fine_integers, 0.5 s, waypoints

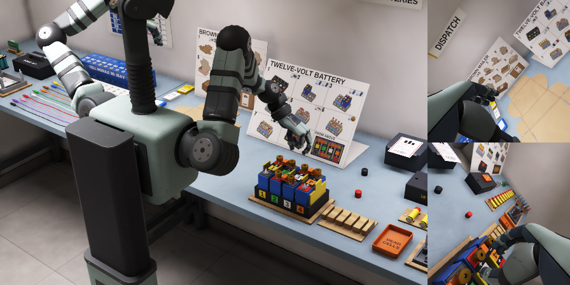R 463 -219 176, 0 -1 -100, 7 -100 1, 30, tips 12 18 104, 20 60 105, 5 61 105, -8 34 55. L 435 360 400, 0 0 -100, -100 0 0, 81, tips 13 10 103, 18 -89 104, 3 -89 105, -11 -90 102. Base. Camera -854 -1016 1087, 66 57 -50, 63 -78 -6
46290,-21875,17597,31340,1149,22,2991,1230,1789,10439,1964,6021,10514,546,6059,10497,-829,3351,5547,43482,35981,40028,22192,-22198,-12,8060,1262,1030,10331,1773,-8901,10426,338,-8950,10526,-1054,-9013,10209,0,0,0

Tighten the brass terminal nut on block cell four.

46267,-25281,17378,27059,15992,88,3064,1212,1802,10439,2011,6139,10515,548,6092,10543,-831,3351,5557,43479,36028,40014,22208,-22209,-2,8060,1262,1030,10331,1773,-8901,10426,338,-8950,10526,-1054,-9013,10209,-8,2,-2
